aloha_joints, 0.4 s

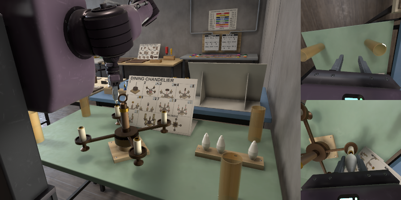R joints 105 -3 -118 77 -66 21 -138, 491 49 988, -2 -1 -100, 78 62 -2, 33. L joints 112 58 -124 85 -77 12 9, 511 405 1018, 0 0 -100, 96 -26 0, 46. Torso joints 806. Base. Camera -360 -500 1308, 87 36 -33, 37 -93 -5
[1.962, 1.020, -2.156, 1.483, -1.343, 0.217, 0.161, 0.42, 1.828, -0.054, -2.054, 1.339, -1.154, 0.370, -2.407, 0.30, 0.806, 0.000, 0.000, 0.000]

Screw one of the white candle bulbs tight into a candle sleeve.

[1.962, 1.020, -2.156, 1.483, -1.343, 0.217, 0.161, 0.42, 1.820, -0.061, -2.061, 1.343, -1.148, 0.350, -2.396, 0.23, 0.806, 0.000, 0.000, 0.000]
